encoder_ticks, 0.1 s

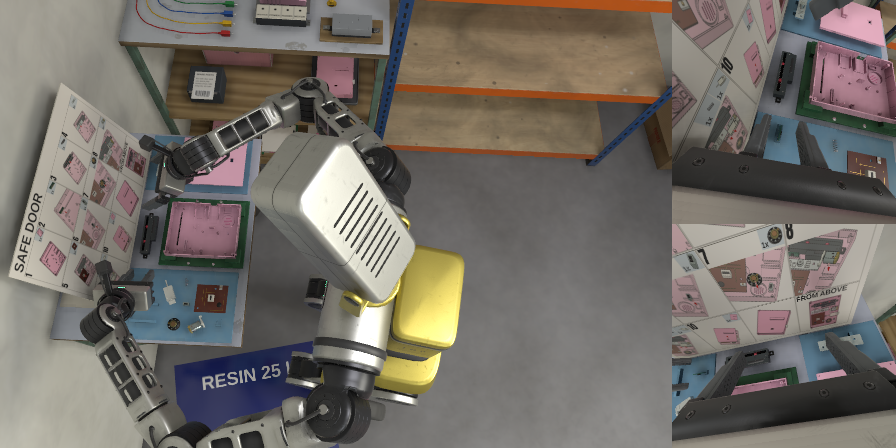R joints 59 47 -59 107 -137 70 45, 569 -190 101, 67 13 -73, 17 -99 -1, 110. L joints 64 26 -66 76 -89 62 -42, 545 19 48, 11 -65 -75, -98 -17 0, 36. Torso joints 353. Base. Camera 79 231 1204, 4 -35 -94, -98 -20 3
2719,2582,1372,3260,487,2839,2561,110,2778,2349,1292,2912,1035,2756,1571,36,353,0,0,2048

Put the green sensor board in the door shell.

2703,2558,1355,3225,463,2808,2544,110,2778,2349,1293,2913,1035,2756,1572,36,353,0,0,2048
